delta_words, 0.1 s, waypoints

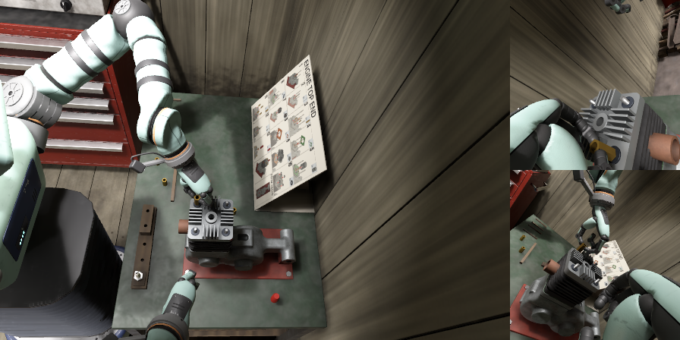R -39 716 146, 7 98 20, 34 -21 91, 14, tips 14 20 91, 14 58 92, 6 36 62. L -32 748 367, 4 100 -2, -82 4 57, 2, tips 15 -28 90, 15 -49 92, 5 -36 55. Base. Camera 1797, 11 85 52, 99 -13 0

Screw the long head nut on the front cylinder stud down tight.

R left 1 away 1 tipaway 0 close 1t500500500i500500500m500500500 L near 1 tipnear 1 cw 41 close 2t501493497i502510494m500500499 B500500500
